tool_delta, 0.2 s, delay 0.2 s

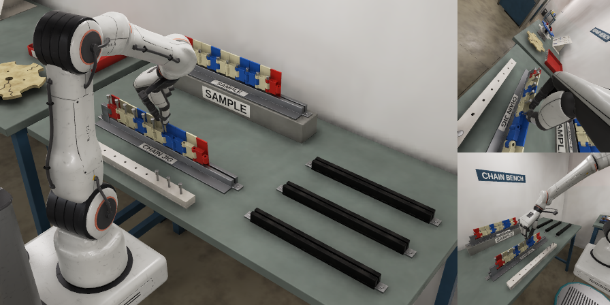R -207 958 1461, 15 98 15, -69 -1 73, 0, tips 21 52 177, 23 79 178, 9 64 89, -14 61 79, -31 59 72. Base. Camera 1097, -1 60 80, 100 2 0

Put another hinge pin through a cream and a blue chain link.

R499503508500499500500t501507497i501492498m500500500r500500500l501500500 B500500500
